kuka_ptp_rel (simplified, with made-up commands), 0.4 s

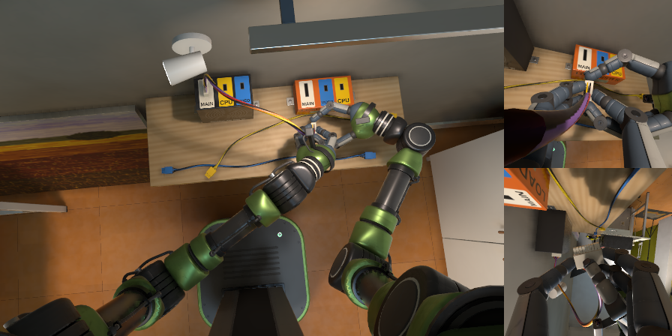R joints 34 -3 87 80 -84 151, 443 -208 980, -1 92 -39, -98 -9 -19, 33, tips 0 -26 145, 12 28 148, -12 19 145. L joints -58 -1 97 -6 -29 137, 437 -198 982, 70 -15 -70, -1 -98 20, 5, tips 0 11 144, 12 -11 146, -12 -11 146. Torso joints 762. Base. Camera 229 -20 1952, 13 -1 -99, -9 -100 0

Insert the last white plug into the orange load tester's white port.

R: PTP_REL {A1 1.45, A2 1.28, A3 -1.71, A4 -0.09, A5 -1.35, A6 -0.67}
R: GRIP(45.8)
R: SET_thumb({thumb_x 0.0, thumb_y -8.6, thumb_z 0.0})
R: SET_index({index_x 0.0, index_y 9.0, index_z -0.2})
R: SET_middle({middle_x 0.0, middle_y 10.9, middle_z 0.8})
L: PTP_REL {A1 -0.07, A2 -0.04, A3 0.03, A4 -0.14, A5 0.00, A6 0.15}
L: GRIP(0.0)
